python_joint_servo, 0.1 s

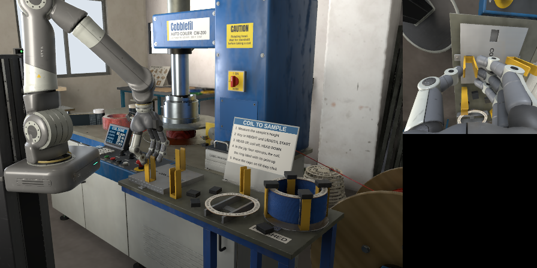R joints 17 -7 43 141 1 49 -51, 339 171 112, 3 9 -100, 58 81 9, 29, tips 0 -26 176, 30 22 177, 0 26 179, -30 22 177. Torso joints 665. Base. Camera 712 -1057 496, -14 96 -23, 99 14 -1
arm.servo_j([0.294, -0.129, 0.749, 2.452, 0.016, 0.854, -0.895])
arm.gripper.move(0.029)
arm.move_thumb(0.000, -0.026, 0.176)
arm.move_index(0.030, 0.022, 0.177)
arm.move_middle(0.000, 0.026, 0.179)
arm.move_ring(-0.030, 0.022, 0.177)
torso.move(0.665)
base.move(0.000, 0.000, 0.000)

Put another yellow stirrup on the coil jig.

arm.servo_j([0.290, -0.125, 0.775, 2.456, -0.008, 0.833, -0.839])
arm.gripper.move(0.014)
arm.move_thumb(0.000, -0.023, 0.175)
arm.move_middle(0.000, 0.020, 0.177)
